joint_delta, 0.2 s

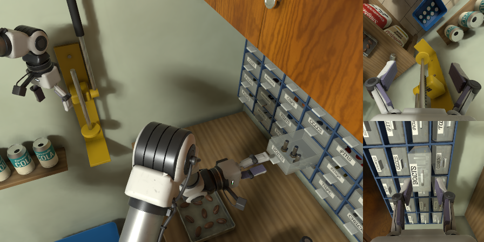R joints 131 -3 112 -131 -76 77, 664 -390 15, 71 -71 0, 0 0 -100, 45. L joints 155 0 86 0 -69 0, 565 247 103, 0 0 -100, 0 100 0, 96. Torso joints 775. Camera 76 -402 710, 66 30 -69, 40 -92 -1

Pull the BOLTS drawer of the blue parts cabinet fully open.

R517434553549500548500 L501501501500501500500
